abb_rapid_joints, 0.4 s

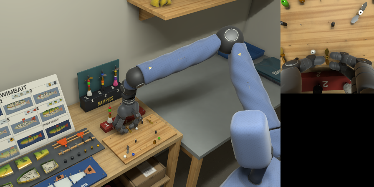R joints 131 13 -121 104 -61 34 93, 711 41 894, 0 0 -100, 6 100 0, 12, tips 0 -18 158, 15 17 160, -15 16 160. Torso joints 440. Base. Camera -211 671 1937, 65 -49 -59, -57 -82 5
MoveAbsJ [130.6,12.6,-120.6,103.9,-60.8,33.6,92.9], vmax, fine, tool0;
g_MoveTo 11.7;
Set_thumb [0.0,-17.7,158.4];
Set_index [15.2,16.7,160.3];
Set_middle [-15.2,16.2,160.2];
Set_torso [440.5];
Set_base [0.0,0.0,0.0];

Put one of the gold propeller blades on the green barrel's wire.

MoveAbsJ [130.5,12.5,-120.6,103.8,-60.8,33.4,93.0], vmax, fine, tool0;
g_MoveTo 1.7;
Set_thumb [0.0,-13.2,158.4];
Set_index [15.2,12.1,160.2];
Set_middle [-15.2,11.6,160.1];
Set_base [-0.1,0.1,0.0];
